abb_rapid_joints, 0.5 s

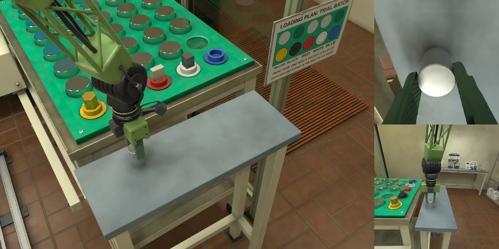R joints 1 30 126 0 24 23, 677 -13 43, 0 0 -100, -40 -92 0, 39. Torso joints 625. Base. Camera 265 -464 755, 57 39 -72, 54 -84 -4
MoveAbsJ [1.2,30.3,125.9,-0.1,23.8,22.7], vmax, fine, tool0;
g_MoveTo 38.8;
Set_torso [624.7];
Set_base [0.0,0.0,0.0];

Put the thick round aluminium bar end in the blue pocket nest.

MoveAbsJ [0.9,28.3,117.0,-0.1,34.6,22.9], vmax, fine, tool0;
g_MoveTo 29.6;
Set_base [0.1,0.2,0.0];
